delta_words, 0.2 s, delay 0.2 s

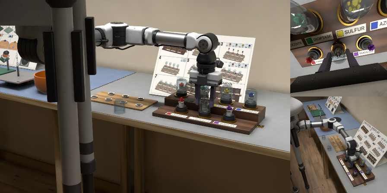R 223 487 1503, 1 100 0, 87 -1 -50, 43. Base. Camera 1355, 0 29 96, 100 0 0

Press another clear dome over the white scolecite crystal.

R up 3 tipaway 0 close 10 B500500500
